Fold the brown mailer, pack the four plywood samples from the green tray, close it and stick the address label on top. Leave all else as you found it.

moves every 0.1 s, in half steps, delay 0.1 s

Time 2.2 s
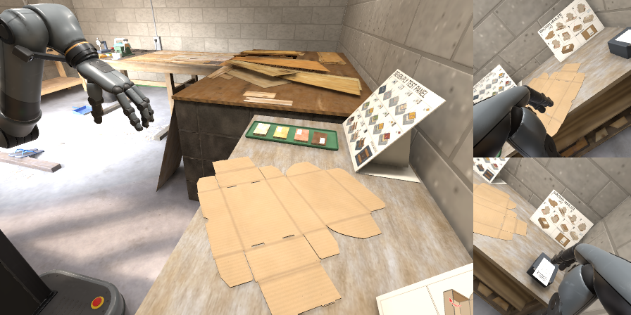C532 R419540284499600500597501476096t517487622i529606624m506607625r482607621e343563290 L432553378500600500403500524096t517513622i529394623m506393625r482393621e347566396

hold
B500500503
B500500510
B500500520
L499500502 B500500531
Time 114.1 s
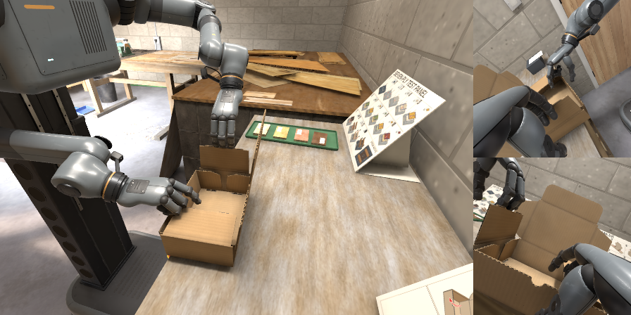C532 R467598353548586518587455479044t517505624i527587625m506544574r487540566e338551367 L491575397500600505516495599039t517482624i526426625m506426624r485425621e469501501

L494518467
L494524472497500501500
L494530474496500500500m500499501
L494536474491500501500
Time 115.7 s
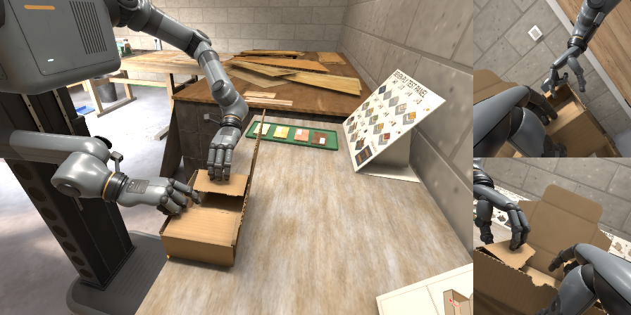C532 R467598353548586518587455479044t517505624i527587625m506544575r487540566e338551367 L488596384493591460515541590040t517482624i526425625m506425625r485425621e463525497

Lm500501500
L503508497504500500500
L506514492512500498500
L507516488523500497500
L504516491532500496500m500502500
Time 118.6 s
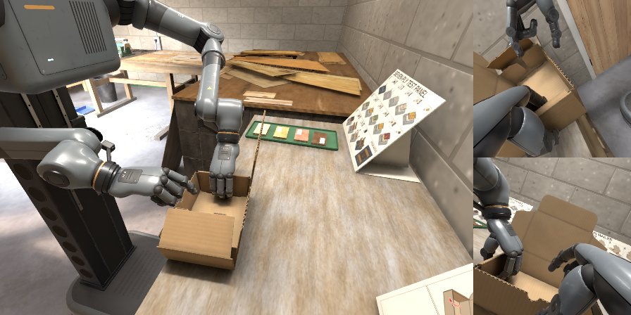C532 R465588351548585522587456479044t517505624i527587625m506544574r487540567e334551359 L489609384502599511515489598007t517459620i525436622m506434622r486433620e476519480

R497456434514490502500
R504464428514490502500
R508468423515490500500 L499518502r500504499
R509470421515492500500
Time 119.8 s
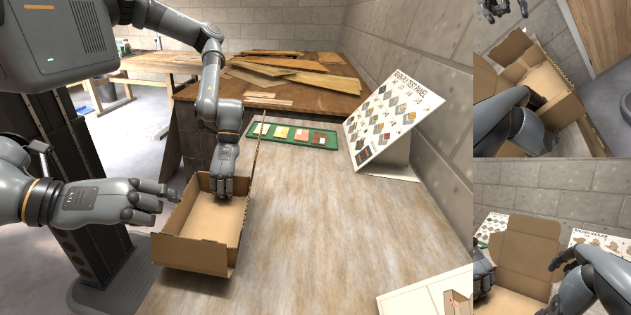C532 R464572326544579543590460481044t517505624i527587625m506544574r487540567e333535310 L489609384502599511515489598006t517459620i525437623m506435622r486435620e476519480

R506504496
hold
R503502497
hold
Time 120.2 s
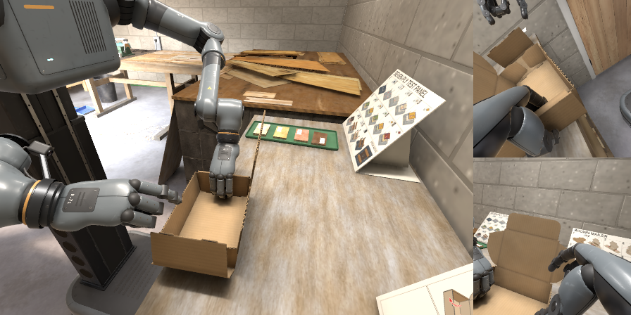C532 R465573325544579543590460481044t517505624i527587625m506544574r487540567e334535310 L489609384502599511515489598006t517459620i525437623m506435622r486435620e476519480

hold
Rt500499500i500502500m500500502
Rt500495500i501507500m500501515r500499507
Rt500488500i501512500m500519538r500505531
Rt500485498i501513499m500550546r498536552
Rt500487498i501512498m500559534r495564545
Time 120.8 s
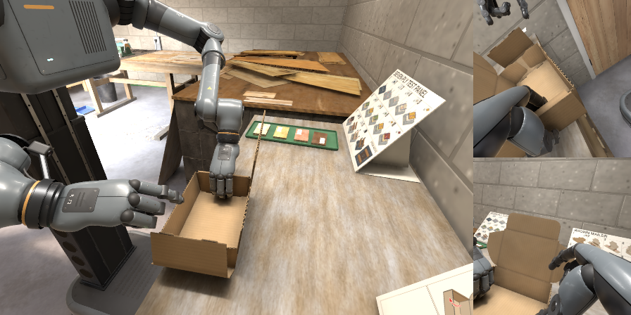C532 R465573325544579543590460481053t517500624i528594626m506545591r487539577e334535310 L489609384502599511515489598006t517459620i525437623m506435622r486435620e476519480

Rm500540515r495561524
Rm500520501r497531504
Rm500509500r499513498
Rm500507499
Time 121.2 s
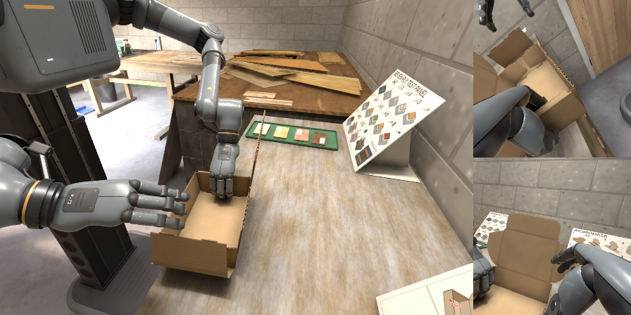C532 R465573325544579543590460481096t517488622i529606623m506600626r483602622e334535310 L489609384502599511515489598006t517459620i525437623m506435622r486435620e476519480

hold
hold
Rr500501500
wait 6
R503502497500498500500t500503501
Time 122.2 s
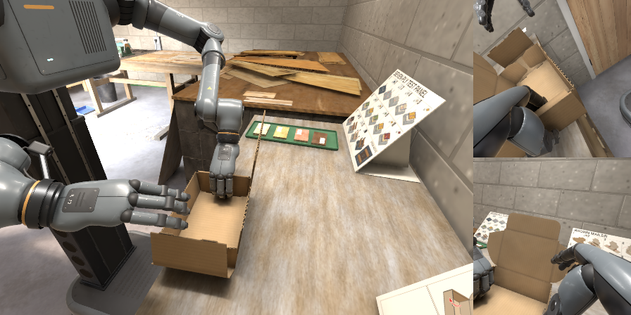C532 R465573325544579543590460481096t517487622i529606623m506607625r482607621e334535310 L489609384502599511515489598006t517459620i525437623m506435622r486435620e476519480

R509500489495484496500t500512502i499494501m500494500r501494500e520452437
R514498478492472494500t500517502i499489501m500488500r501488500e546398385
R514498476493474495500t500515501i499489501m500488500e556388391 L499518502504500502500
R513498479495484496500t500511500i499488500m500488500r501489500e556402423
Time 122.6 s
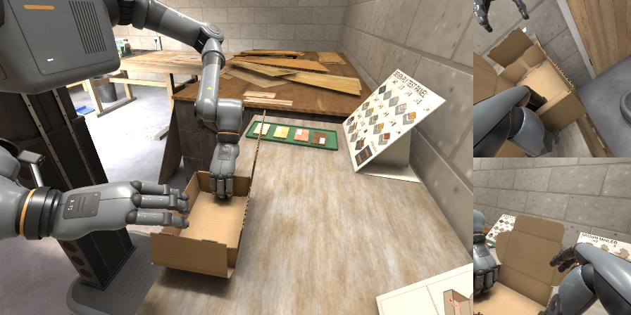C532 R466572322541579546590456495081t517500624i528597625m506599625r483599621e338524297 L489609384502599511515489598006t517459620i525437623m506435622r486435620e476519480

R511496485496488498500t500510500i499488500m500488500r501489500e532454465
R510494487496488498500t500512500i499489500m500488500r501489500e503526508
R510494487495484496500t500507500i499488500m500488500r501489500e492566529
R513496479493476495500i499489500m500488500r501488500e506570526
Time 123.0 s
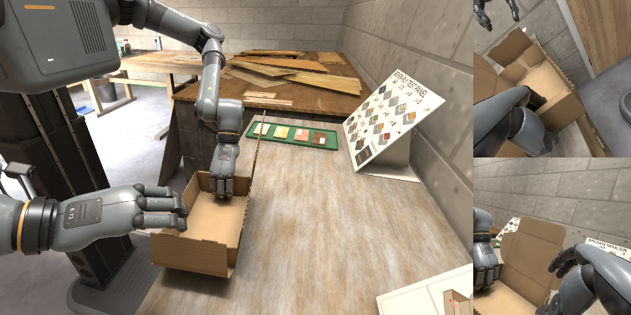C532 R468571319538580547589454506055t517513624i527584625m506585625r484586621e345515289 L489609384502599511515489598006t517458620i525437623m506435622r486435620e476519480

R516496472492468492500t500502500i500495500m500495500r500495500e526560515
R519496471490466492500i500496500m500495500r500495500
R519496469489466491500t500502500m500498500r500497500
R517498468490466492500t500503500
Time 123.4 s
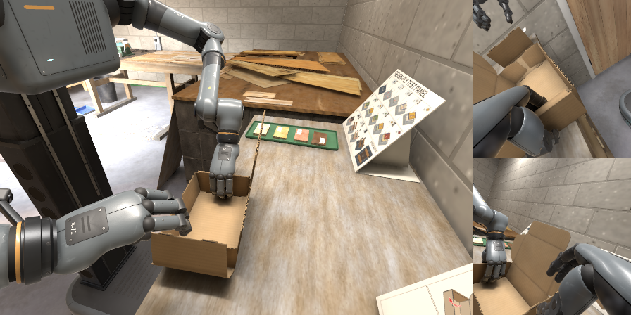C532 R471570314532581549581450530044t517516624i526576625m506576625r485577621e350528292 L489609384502599511515489598006t517458620i525437623m506435622r486435620e476519480

R515500469490468492500t500504499i500497499
R513506469490468492500t500502500i500501500
R510512470490466492500t500501500i500501500
R508516471490466492500i500501500
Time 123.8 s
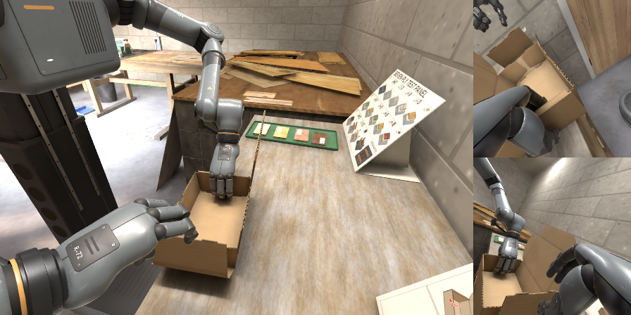C532 R473570307525582551567447553039t517519624i526574624m506575625r485575621e361533290 L489609384502599511515489598006t517458620i525437623m506435622r486435620e476519480

R505518472490468494500
R502520475490468494500
R502520475490466492500
R501522477490466492500
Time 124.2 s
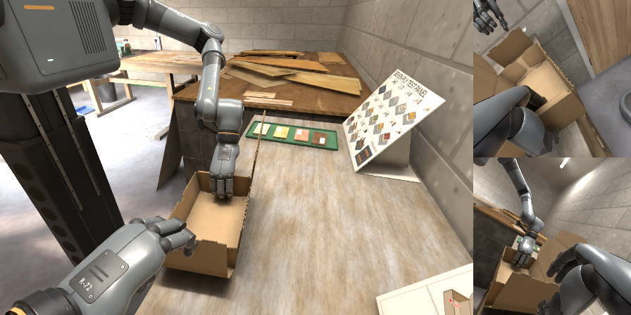C532 R473574302518585550547448571039t517519624i526574624m506575625r485575621e373535289 L489609384502599511515489598006t517458620i525437623m506435622r486435620e476519480

R501524477488468493500
R501524477488468493500e549488492
R500532474490472494500e549484492
R497556460495484496500e547494502
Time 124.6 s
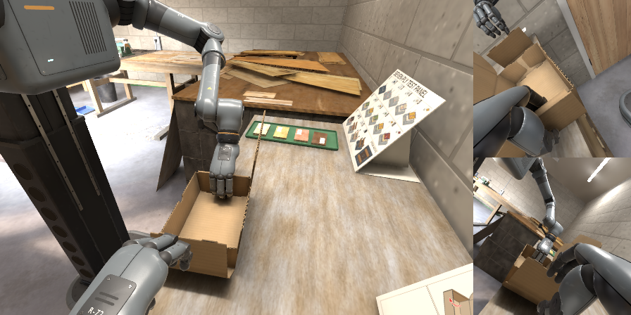C532 R472579297511588547524452584039t517519624i526574624m506575625r485575621e385534288 L489609384502599511515489598006t517458620i525437623m506435622r486435620e476519480

R496572464
R504560512
R514532556
R514504564
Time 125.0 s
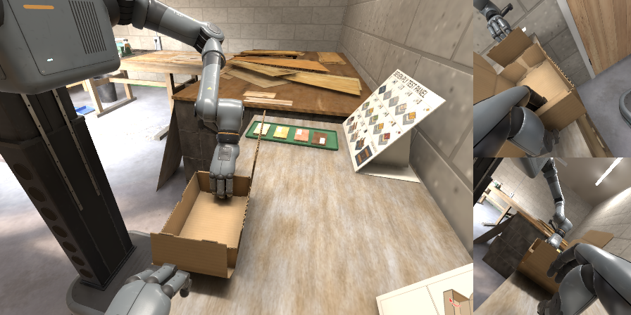C532 R472591296510588547519452586039t517519624i526574624m506574625r485575621e393535290 L489609384502599511515488598006t517458620i525437623m506436622r486436620e476519480

R512484559
R512480555
R514482560
R515488567
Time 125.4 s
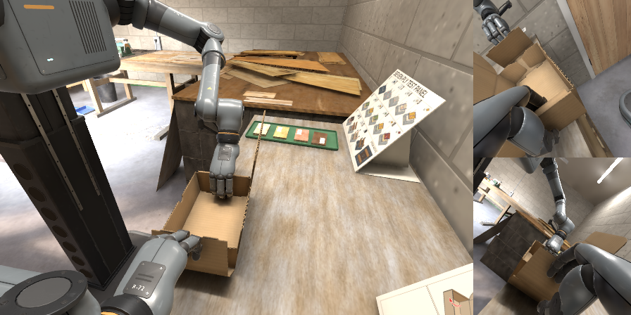C532 R474588309510588546520453586039t517519624i526574624m506574625r485575621e388538291 L489609384502599511515489598005t517458620i525437623m506436622r486436620e476519480

R515498569
R514508560
R512516548
R510520534i500501501
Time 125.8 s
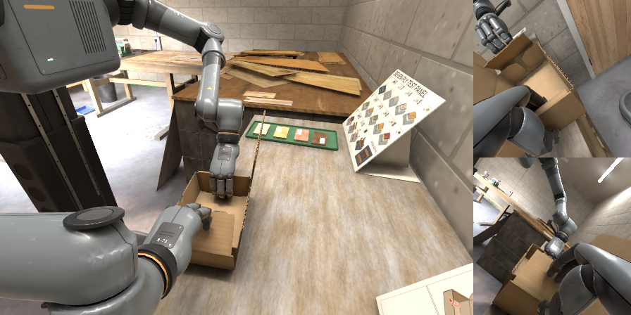C532 R477588323510588546520453586039t517519624i526574624m506574625r485575621e386541293 L489609384502599511515489598005t517458620i525437623m506436622r486436620e476519480

R507522520
R505526515
R504528510
R504528506
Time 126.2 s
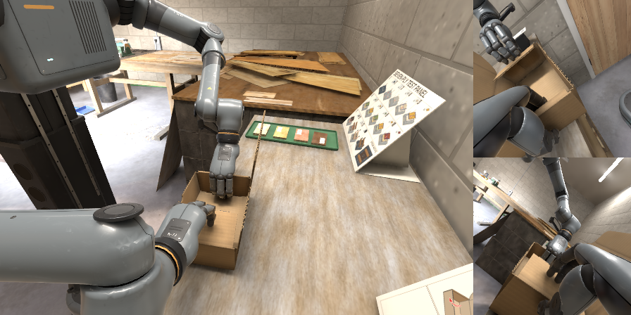C532 R478593328510588546520453586039t517519624i526575625m506574624r485575621e387543296 L489609384502599511515489598005t517458620i525437623m506436622r486436620e476519480

R504526506495500502500
R503522508481500505500
R505516509469500507500
R505512509465500507500
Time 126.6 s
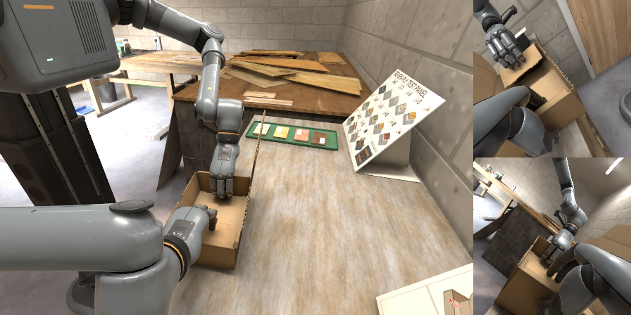C532 R478597330509592538521461590040t517518624i526575625m506575624r485575621e388544296 L489609384502599511515489598005t517458620i525437622m506436622r486436620e476519480

R504514506464500509500
R504518506464500509500i500499499
R504520506466500508500t500501499
R503522503474500506500t500502499
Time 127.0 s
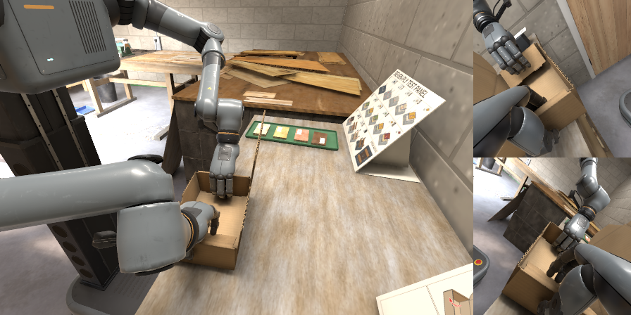C532 R479600331503599515522485596040t517518624i526575625m506575625r485575621e389541294 L489609384502599511515489598005t517458620i525437622m506436622r486436620e476519480

R504524502482500506500
R503522499490500502500
R503520499t500508500i500497500m500497500r500495500
R501516498t501520496i499490498m500494498 L499516502
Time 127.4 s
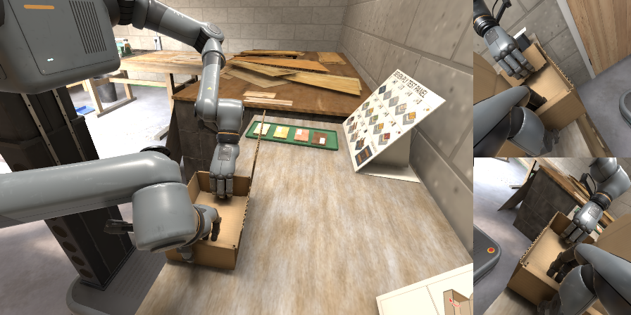C532 R479605331500600500522501598039t517519623i526574624m506575625r485575621e391541294 L489609384502599511515489598005t517458620i525437622m506436622r486436620e476519480

R502510496t503531491i499483496m500491497
R502506496t503531490i499484496m500492497r500494499
R503504499t504530490i499486497m500492499r500495498
R503502503m500494500r500495499
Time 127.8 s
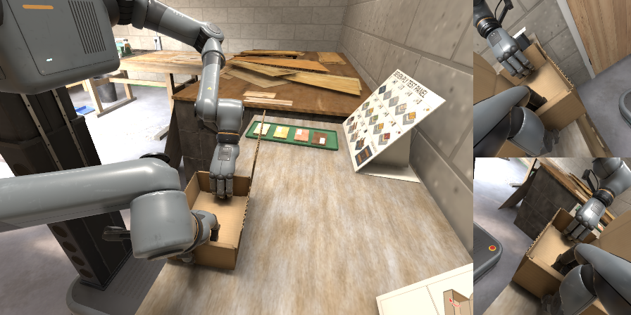C532 R478606329500600499523501597019t517529622i525563622m506567622r485569621e391541294 L489609384502599512515488598005t517458620i525438622m506436622r486436620e476519480

R502500505t503525491i499489497m500494500r500497499
Rt503525491i499488496m500494499
R504500506i499487496m500494499r500498500
Rt504525490m500494498
R504504506
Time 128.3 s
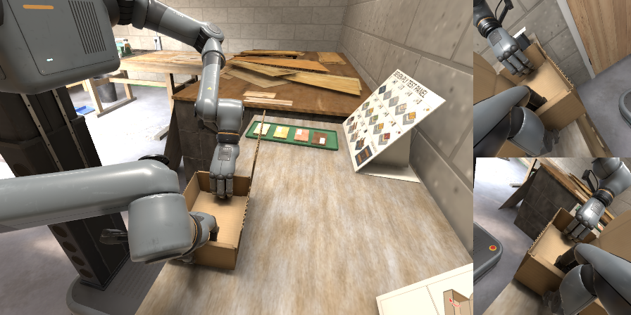C532 R478606328500600499522501597010t516534621i525561623m506562623r486564620e391540294 L489609384502599512515488598005t517458620i525438622m506436622r486436620e476519480

R504512506496500500500i499487495r500498500
R503520508490500502500r500498500
R503528508485500505500m500494498r500498500
R503534508485500505500
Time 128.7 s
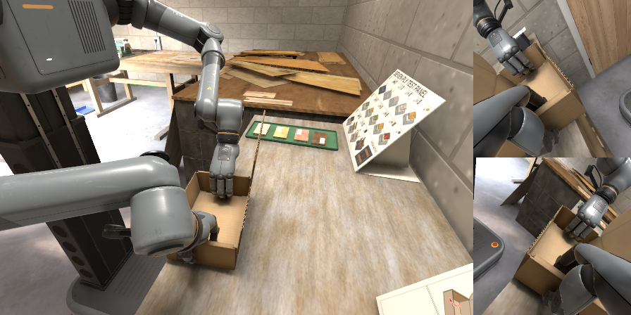C532 R478607328499600493523507597010t516534622i525560623m506561622r486562620e391540294 L489609384502599511515488598005t517458620i525438622m506436622r486436620e476519480

Rt504527489m500496499r500498500 Lt504478490i499512497m500504500
R501528503498500504500
hold
Rr500497499
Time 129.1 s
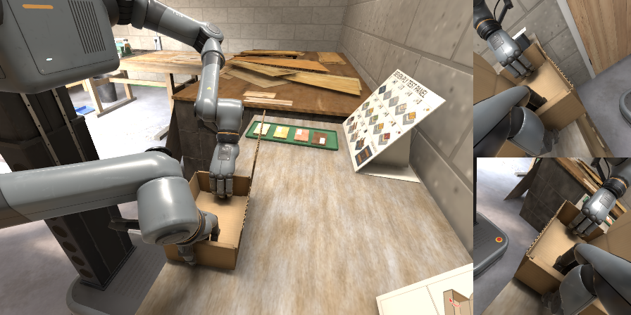C532 R478608328498599488523512597011t516532622i525558622m506560622r486561620e393541294 L489609384502599511515489598004t516458620i525438623m506436623r486436620e476519479

R502522501 L501514498
R502510501501498503500 L499506493
R508502506 L509500493
R529500523502504501500 L535500510502504501500
R549502544502508501500 L561500530500506500500t505476489i499511496
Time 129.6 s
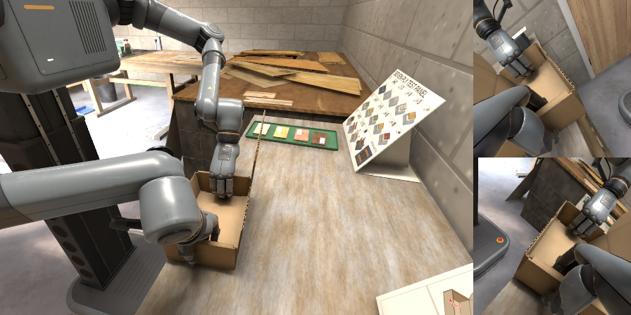C532 R478608328497599488522513597011t516532622i525558622m506560622r486561620e393540294 L489609384502599512515488598005t516459621i525438623m506437623r486436620e477519479

R557502556500508500500 L578500541499508497500
R562502560500508500500t506530487i499492497 L591498542499508497500i499513495r500502500
R562502558500510500500m500496499 L577502539499510502500
R549506549500508500500 L562502532500508500500
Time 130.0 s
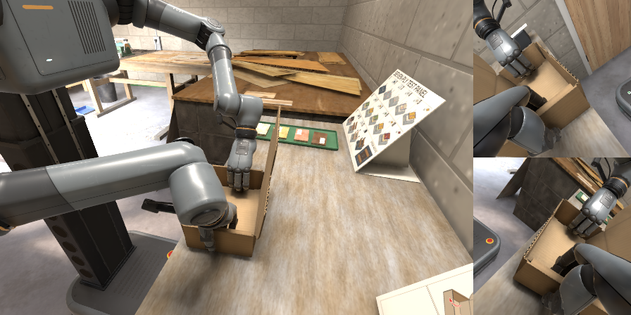C532 R490607337496599488528513595011t515531623i524557622m506560622r486561620e403543300 L504608393502599512520487597004t519458621i525437623m506437623r486437620e478515480

R525516530498504499500 L531510515505504498500r500503499e506500485
R507524514t503520493i500494498m500498499r500498500 L509516499t501485493i499508497m500502499r500502500e508500482
R503520508504500500500t501505499i500499500m500499500r500500501 L502512496499500502500t500496499i500502500m500501500r500501500
R502514505509500499500t501500500i500501500m500501500r500501500 L502508496491500505500t500501500i500499500m500499500r500499500
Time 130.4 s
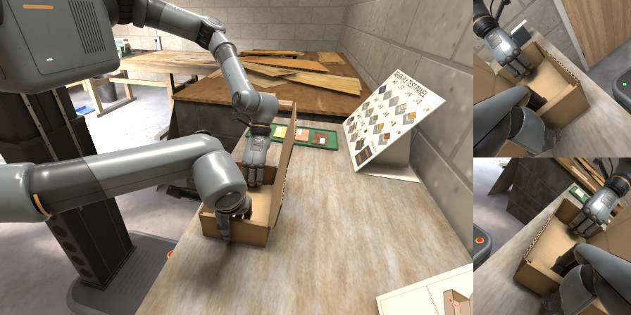C532 R496608343496599486532514594011t515531622i524557622m506560622r486561620e410544304 L512609397504599514524485596004t519458621i525438623m506437623r486438620e479514478

R502510505514500497500t501500500i500503501m500502501r500502500 L503504499487500505500t500501500i500498500m500498500r500498500
R501498503515500495500t500500499i500503500m500503500r500503500 L502498501486500503500t500500499i500497500m500497500r500497500
R499492502515500495500t500500499i500503500m500504500r500504500 L500494500486500503500t500500499i500497500m500496500r500496500
R499492502512500496500t500500499i500504500m500504500r500504500 L498492499488500502500t500501499i500496500m500496500r500496500
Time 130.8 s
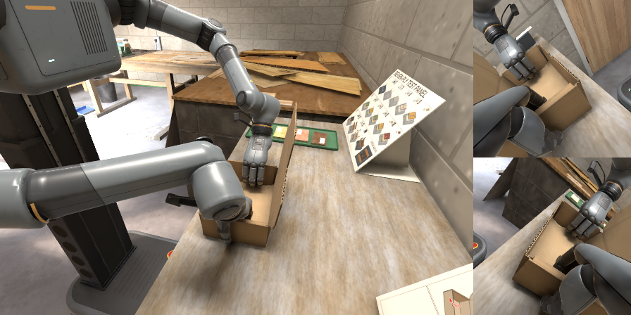C532 R497609344498600494532506595018t515526623i525559622m506561623r486563620e407545304 L513609397501600506524494597011t519462622i525435623m506435623r486436620e477516481

Li500496500
R501500498 L500498500497500501500t501500499r500499500
Lt501499499
Rt501502500i500505502m500503502r500502501 Lt501498499r500501500
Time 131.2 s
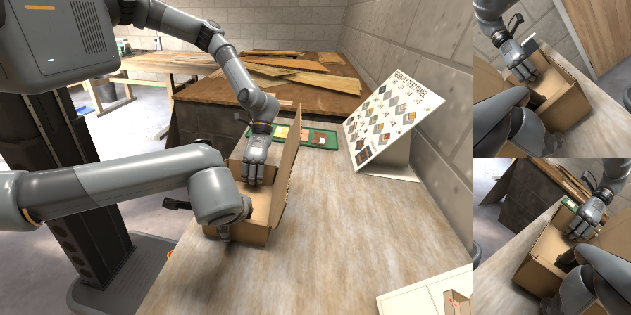C532 R497608344500600500532500595023t515524623i525563623m506565623r486566620e407545303 L512608397500600500524500597018t519465622i526431623m506431623r486432620e476517482

Rt502503501r500497501 L500500500
Rt502506500i500502501m500501501 Lt498508502i500499501m500500501r500499501
R497500503t502509499i500498500m500499500r500498499 L501500498t498506502i500498501m500498502
Rt501506499i500498500r500497499 Lt498501501i500500501m500499501
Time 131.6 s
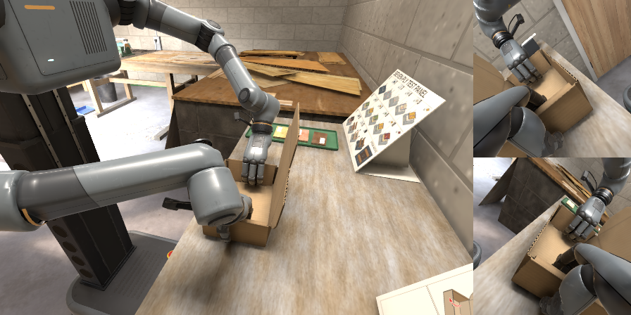C532 R497608344500600500532500595026t516526623i525568624m506568624r486566622e407545303 L512608397500600500524500597019t519466622i526430624m506431623r486432621e476517482

R497500501i500498500m500498500 Lt499493499i500503500m500501500r500502500
Rt500501500r500499500 L500502500
Lt500494499
Rt501500500i500501500r500499500 Lt500498500
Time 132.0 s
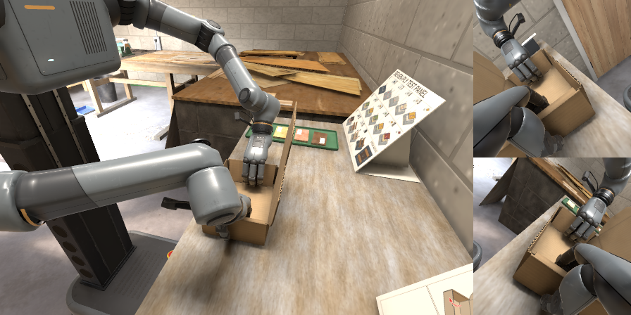C532 R496608344500600500532500595021t517529623i525565624m506566624r486566621e406545303 L513608397500600500524500597022t517469623i526430624m506430624r485431621e476517482

Lt501500500
Lt500501500i500499500
Rt500501500i500501500
R500486500m500501500 Lt500497499i500501500
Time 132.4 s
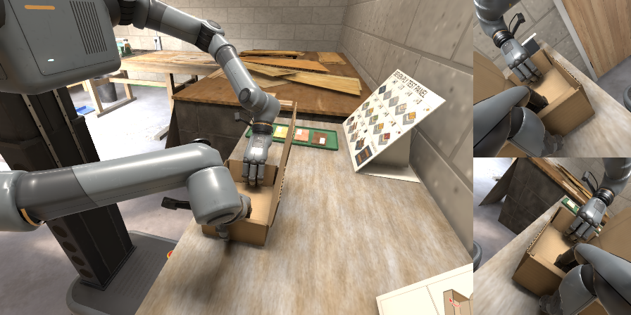C532 R496608344500600500532500595023t517527623i525566624m506566624r486566621e406545303 L512608396500600500524500597021t517469623i526431624m506431624r486432621e476517482

R499452497t500501500 Lt500492498i500504499m500502500r500502499
R497424492t500501500 L499500502t501486496i499507498m500504499r500503499
R497416492
R496430500500506500500 Li500506499
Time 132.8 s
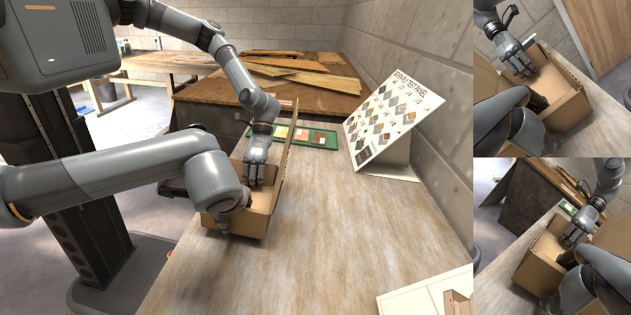C532 R496598344500600500532500595024t517526624i525567624m506567624r486566622e405543300 L512608396500600500524500597014t517464622i525433624m506432624r486434621e476517482

R493458521503518497500t500499500i500501500m500501500r500500499 L501498503t500496499i500505499m500502500
R491482542504528495500t500498500i500503501m500502500r500504500 Li500505499m500502500r500502500
R493490549504534495500m500502500r500505500
R491490553505534493500i500502500m500502500 Lt501493498i500503500m500502500r500501500
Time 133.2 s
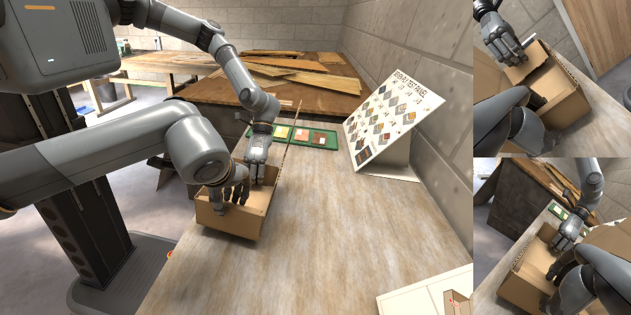C532 R495588347502600501543498590029t516522624i525568624m506568624r486566621e401543299 L513608397500600500524500597007t517461621i525438623m506435623r486435620e476517482

R490490554505534493500t501506499 Lt502489497i500501501m500502500r500501500
R492490555505534493500t502511499 Li500501500
R494492556506534492500t503512499
R494494560506534492500t504518499i500497500m500499500r501494500 Lr500502500
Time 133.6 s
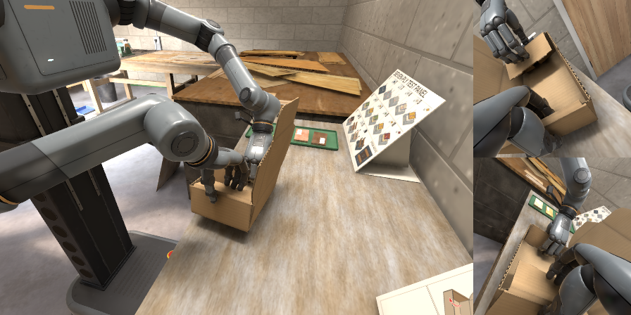C532 R493585357507600502565494576045t513508624i526569624m506570624r485570621e394549303 L513608398500600501524499597013t515468624i525440623m506437623r486435621e476517483

R494494562508532492500t506527498i500494499m500497499 Lt504482494
R497494564508532492500t508536497i499492498m500496499
R498496566508534492500 Lr500502499
R503498571508534490500t512539498 Lr500502499
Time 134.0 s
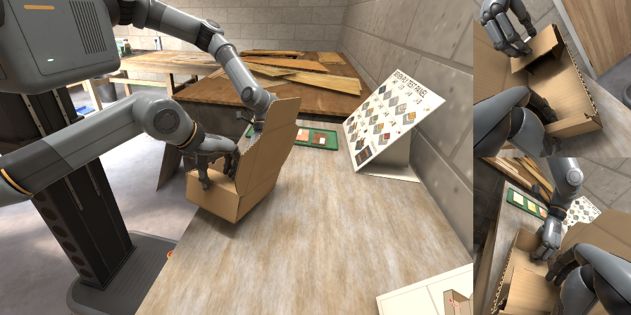C532 R491583367512599501582490556051t506498622i525564624m506568624r486564621e389556312 L514608399500600500524500597016t514472624i525441622m506438623r486436621e476517483

R508502575509534489500 Lt505479495
R511506578512534488500 L479500472503500499500
R502500501500500500500t520544501 L502502501500500500500
R504500484499488502500 L499502497
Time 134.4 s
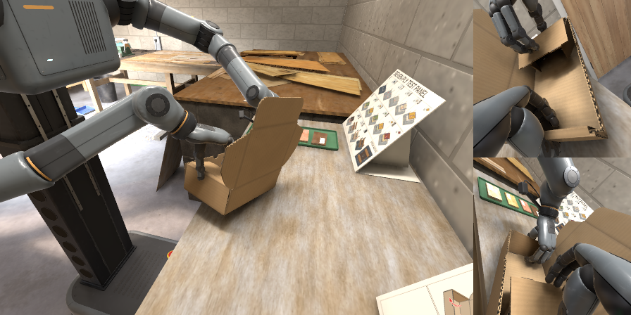C532 R490583376516599498593486533056t494491618i525561622m506566624r486564621e385563327 L516608401499600498525502597019t509474622i525441622m506438623r486436621e475518484

Rt517539499
Rt514532498
R506504516503500497500 Lr500502500
hold
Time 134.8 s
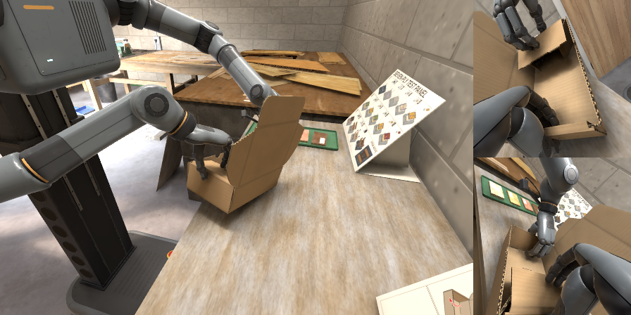C532 R489582372514599497592489538042t504505622i525561622m506566624r486564621e386562323 L517608403499600497525503597015t511471623i525441622m506438623r486435621e475518484

R504508506507498494500
R500514494512494492500
R507526479515486489500 L487502484
R518536466519478486500t511528498i500501501 L487502484504500500500r500503499
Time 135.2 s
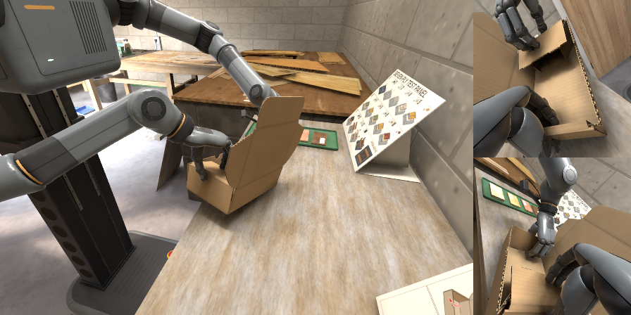C532 R488583371516599499591486539041t506506623i525561622m506566624r486564621e383561321 L517608403499600497525503597015t511471623i525441622m506438623r486435621e475518484

R527534466520476489500t510521499i500504501m500502500
R530528474516480492500t510519499i500505501 L490504487503500499500
R531524483514482493500t509519500
R530522484511482494500t508519500m500501501 L489504489
